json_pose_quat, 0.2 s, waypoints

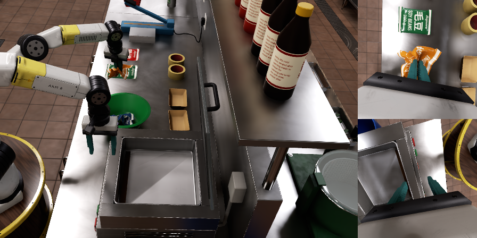R 383 -367 285, 0 0 -100, -71 71 0, 65. L 845 109 171, 23 16 -96, 57 -82 0, 6. Camera -106 -1097 1224, 57 47 -67, 69 -72 8
{"right": {"position": [0.383, -0.367, 0.285], "rotation": [0.001, 0.382, -0.924, 0.001], "gripper": 0.065}, "left": {"position": [0.845, 0.109, 0.171], "rotation": [0.040, -0.944, -0.299, -0.135], "gripper": 0.006}}

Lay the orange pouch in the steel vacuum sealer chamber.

{"left": {"position": [0.843, 0.106, 0.194], "rotation": [0.041, -0.944, -0.299, -0.134], "gripper": 0.005}}
